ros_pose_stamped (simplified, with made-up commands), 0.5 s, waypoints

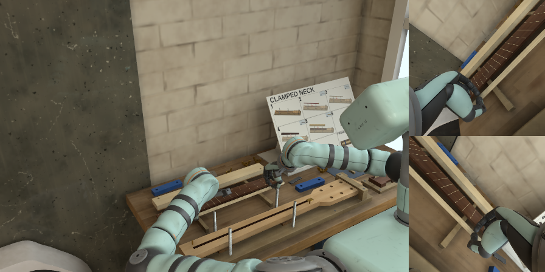R 604 -155 45, 0 0 -100, 100 1 0, 0, tips 15 29 91, 16 45 92, 5 38 54. L 602 145 45, 0 0 -100, -100 0 0, 0, tips 15 -29 91, 16 -45 91, 6 -37 54. Base. Camera -228 528 775, 79 -42 -45, -48 -88 -4
right_pose: {position: {x: 0.6038, y: -0.1549, z: 0.0448}, orientation: {x: 0.704, y: 0.710, z: 0.000, w: 0.002}}
right_gripper: {position: 0.0000}
right_thumb: {thumb_x: 0.0148, thumb_y: 0.0294, thumb_z: 0.0905}
right_index: {index_x: 0.0159, index_y: 0.0448, index_z: 0.0919}
right_middle: {middle_x: 0.0055, middle_y: 0.0375, middle_z: 0.0543}
left_pose: {position: {x: 0.6022, y: 0.1447, z: 0.0446}, orientation: {x: 0.707, y: -0.707, z: -0.001, w: 0.000}}
left_gripper: {position: 0.0000}
left_thumb: {thumb_x: 0.0145, thumb_y: -0.0295, thumb_z: 0.0905}
left_index: {index_x: 0.0159, index_y: -0.0450, index_z: 0.0914}
left_middle: {middle_x: 0.0056, middle_y: -0.0373, middle_z: 0.0543}
base: {forward: 0.0000, left: 0.0000, turn_left: 0.000}

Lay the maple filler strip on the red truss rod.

right_pose: {position: {x: 0.5329, y: -0.1491, z: 0.1167}, orientation: {x: 0.704, y: 0.710, z: -0.001, w: 0.002}}
right_gripper: {position: 0.0003}
right_thumb: {thumb_x: 0.0153, thumb_y: 0.0332, thumb_z: 0.0883}
right_index: {index_x: 0.0166, index_y: 0.0406, index_z: 0.0898}
right_middle: {middle_x: 0.0055, middle_y: 0.0375, middle_z: 0.0542}
left_pose: {position: {x: 0.5315, y: 0.1505, z: 0.1171}, orientation: {x: 0.707, y: -0.707, z: -0.001, w: 0.001}}
left_gripper: {position: 0.0005}
left_thumb: {thumb_x: 0.0152, thumb_y: -0.0332, thumb_z: 0.0886}
left_index: {index_x: 0.0165, index_y: -0.0414, index_z: 0.0895}
left_middle: {middle_x: 0.0056, middle_y: -0.0368, middle_z: 0.0545}
base: {forward: 0.0001, left: 0.0006, turn_left: 0.001}
